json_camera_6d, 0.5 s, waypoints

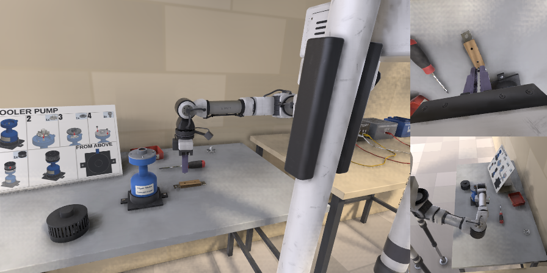R -75 118 823, -4 95 30, 14 31 -94, 8. Base. Camera 441, 4 -95 -31
{"arm": {"position": [-0.075, 0.118, 0.823], "rotation": [0.990, -0.007, 0.140, 0.136, 0.306, -0.942], "gripper": 0.008}, "base": [0.000, 0.000, 0.000]}

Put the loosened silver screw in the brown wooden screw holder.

{"arm": {"position": [-0.072, 0.138, 0.833], "rotation": [0.997, 0.015, 0.075, 0.067, 0.306, -0.950], "gripper": 0.005}, "base": [0.000, 0.000, 0.000]}
